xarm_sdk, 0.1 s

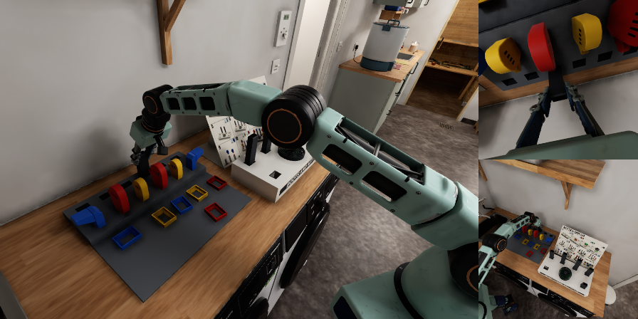R 668 526 110, 41 29 -87, -59 81 -1, 33. Base. Camera -52 450 604, 76 -29 -58, -29 -95 9
arm.set_servo_cartesian([668.4, 525.7, 110.5, -179.7, 29.8, -144.0])
arm.set_gripper_position(201)
base.move(0.0, 0.0, 0.0)

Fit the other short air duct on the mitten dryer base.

arm.set_servo_cartesian([667.2, 521.8, 146.8, -179.7, 29.8, -144.0])
arm.set_gripper_position(146)
base.move(-0.1, -0.1, 0.0)
